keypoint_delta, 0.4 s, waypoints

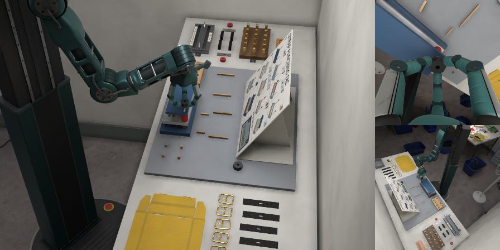R -29 1205 1427, 0 100 -1, 0 -1 -100, 25, tips 0 -21 152, 18 10 152, -19 11 151. Base. Camera 1358, -1 68 73, 100 2 0

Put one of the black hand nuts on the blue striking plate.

R499504499502500488502500517t500510496i486493493m513493494 B500500500
